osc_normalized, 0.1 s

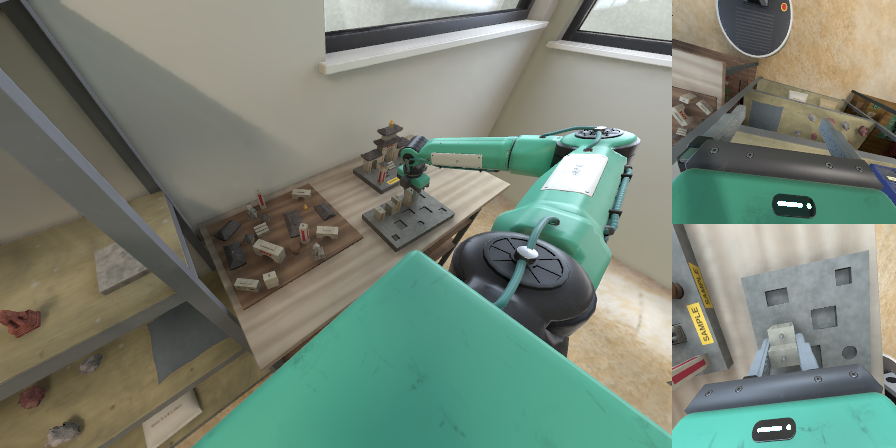R 417 -702 912, -4 -24 -97, -99 15 0, 34. L 316 278 1222, 0 0 -100, 0 100 0, 110. Base. Head -41 48. Camera 112 -53 1481, 50 -44 -75, -66 -75 0

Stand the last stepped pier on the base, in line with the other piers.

[0.000, 0.000, -0.004, -0.004, 0.003, -0.001, 0.20, 0.000, 0.000, 0.000, 0.000, 0.000, 0.000, -1.00, 0.000, 0.000, 0.000, 0.000, 0.000]
